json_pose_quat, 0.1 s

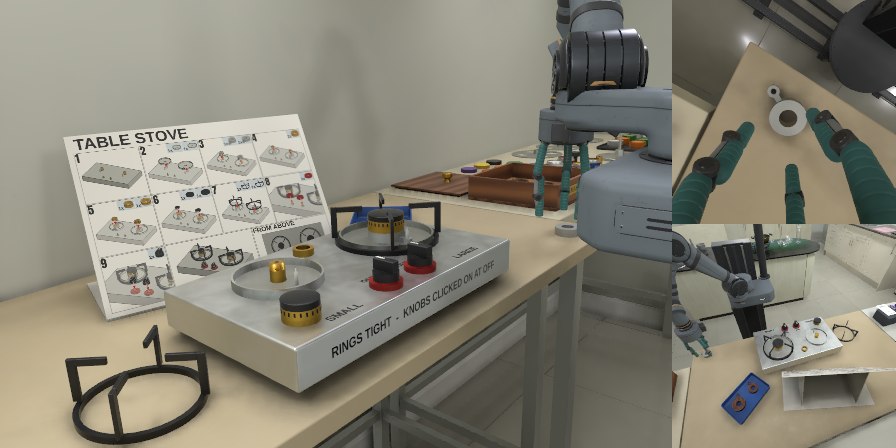R 361 -297 52, 1 0 -100, -96 27 -1, 69. Camera -94 811 356, 68 -69 -27, -72 -69 -5
{"arm": {"position": [0.361, -0.297, 0.052], "rotation": [0.005, -0.602, 0.798, -0.003], "gripper": 0.069}}

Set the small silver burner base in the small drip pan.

{"arm": {"position": [0.352, -0.305, 0.052], "rotation": [0.000, -0.604, 0.797, 0.000]}}
